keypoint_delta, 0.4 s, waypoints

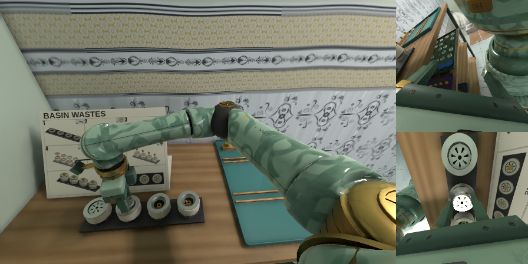R -209 421 286, 0 100 0, -25 0 97, 42. L -141 523 9, 84 45 30, -6 63 -77, 110. Base. Head -43 33. Camera 504, 0 54 84, 100 0 0

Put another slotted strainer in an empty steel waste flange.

R500505502500499502503501493 L500500500 B500500500
